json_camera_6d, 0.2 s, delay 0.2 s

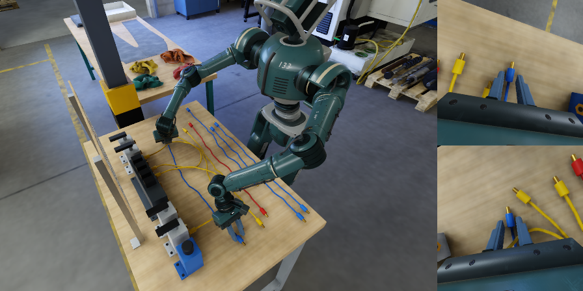R -263 -26 1246, -16 30 94, 93 -29 25, 25. L 69 319 879, 33 89 32, -79 44 -43, 25. Base. Camera 870, -2 -71 -70
{"right": {"position": [-0.263, -0.026, 1.246], "rotation": [-0.344, -0.910, 0.231, 0.926, -0.287, 0.247], "gripper": 0.025}, "left": {"position": [0.069, 0.319, 0.879], "rotation": [0.521, 0.107, -0.847, -0.787, 0.445, -0.428], "gripper": 0.025}, "base": [0.000, 0.000, 0.000]}

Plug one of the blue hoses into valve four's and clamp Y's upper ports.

{"right": {"position": [-0.263, -0.022, 1.251], "rotation": [-0.343, -0.910, 0.232, 0.926, -0.286, 0.248], "gripper": 0.025}, "left": {"position": [0.073, 0.329, 0.883], "rotation": [0.522, 0.107, -0.846, -0.787, 0.443, -0.429], "gripper": 0.025}, "base": [0.000, 0.000, 0.000]}
